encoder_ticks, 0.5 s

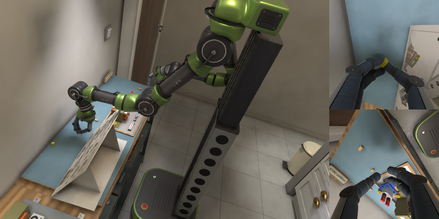R joints 1 -37 123 -35 -36 -124, 359 -261 143, 34 0 -94, -79 54 -29, 13, tips 0 -16 146, 12 15 147, -12 14 146. L joints -1 23 61 -6 -112 1, 581 240 83, 21 11 -97, -98 3 -21, 0, tips 0 8 145, 12 -9 148, -12 -5 146. Torso joints 832. Base. Camera 132 1035 1021, 6 -78 -62, -95 -24 21
2057,1628,3451,1648,1636,632,13,0,-16,146,12,15,147,-12,14,146,2039,2313,2746,1979,770,2061,0,0,8,145,12,-9,148,-12,-5,146,832,0,0,2048

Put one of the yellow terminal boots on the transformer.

2057,1630,3449,1649,1635,631,13,0,-16,146,12,16,147,-12,15,147,1991,2106,3258,1840,775,1840,0,0,4,143,12,-2,145,-12,-5,146,832,0,0,2048
